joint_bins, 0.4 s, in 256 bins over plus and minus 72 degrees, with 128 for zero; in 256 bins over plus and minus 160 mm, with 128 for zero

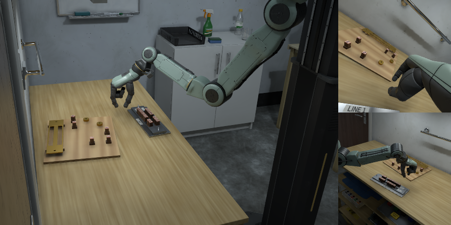R joints 49 26 85 26 -80 -39, 575 -406 75, 6 -1 -100, 99 -12 6, 10, tips 19 36 149, 21 77 150, 8 52 86, -13 48 79. Torso joints 623. Base. Camera 795 1110 774, -26 -86 -43, -96 26 4

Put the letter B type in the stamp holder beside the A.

111 144 101 109 149 155 21 128 128 128 128 128 128 128 128 129 128 128 128 128 128 128 128
